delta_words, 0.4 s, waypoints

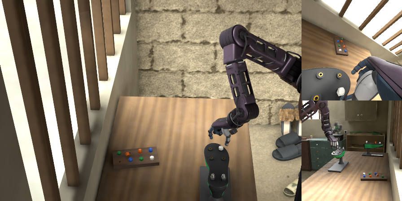R 228 1254 1455, -1 100 -1, -78 0 62, 34, tips 10 8 104, 13 74 105, 6 36 59, -8 34 51, -18 33 46. Base. Camera 1451, -1 59 81, 100 3 0

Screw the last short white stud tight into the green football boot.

R left 79 up 5 away 32 ccw 29 close 1t501499500i500497501m500500503r500500503l500500501 B500500500
